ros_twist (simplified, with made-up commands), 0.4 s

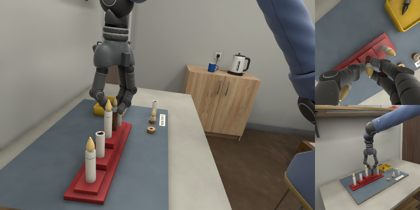R 832 -72 980, 0 0 -100, -67 -74 0, 6, tips 0 -15 176, 15 15 178, -15 12 178. Camera 738 410 1198, -5 -92 -38, -99 1 12

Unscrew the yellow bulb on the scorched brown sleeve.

twist: {linear: {x: -0.001, y: 0.000, z: 0.001}, angular: {x: 0.01, y: 0.01, z: 0.43}}
gripper: {position: 0.009}
thumb: {thumb_x: 0.000, thumb_y: -0.033, thumb_z: 0.011}
index: {index_x: 0.000, index_y: 0.032, index_z: 0.010}
middle: {middle_x: 0.000, middle_y: 0.020, middle_z: 0.005}
